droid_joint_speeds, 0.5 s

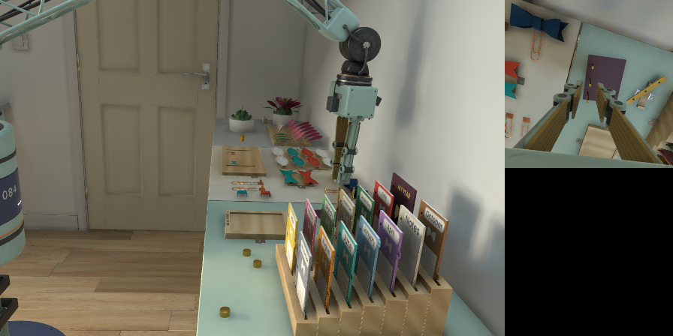R joints -3 57 68 -1 56 -8, 1001 45 113, -2 -1 -100, 19 -98 1, 30. Torso joints 149. Base. Camera 701 -1068 466, 5 95 -30, 100 -3 6

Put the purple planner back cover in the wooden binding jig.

[0.00, 0.00, 0.01, -0.01, -0.01, 0.00, 0.83, 0.000, 0.000, 0.000, 0.000]
